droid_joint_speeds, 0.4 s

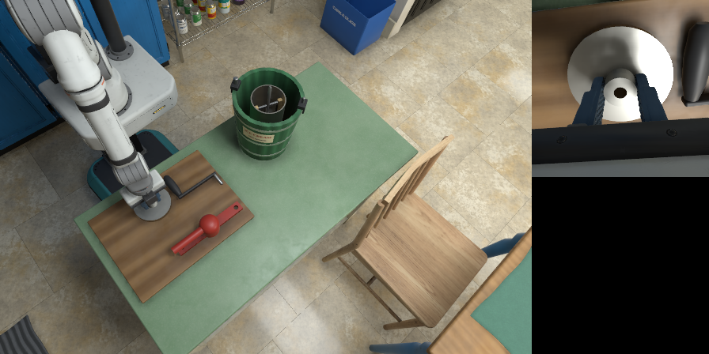R joints 16 27 136 0 17 -11, 407 -100 41, 0 0 -100, 9 100 0, 32. Torso joints 515. Base. Camera 863 -170 1054, -25 34 -91, 70 71 7

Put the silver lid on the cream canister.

[0.00, -0.13, 0.01, 0.00, 0.12, 0.00, 0.86, 0.000, 0.000, 0.000, 0.000]
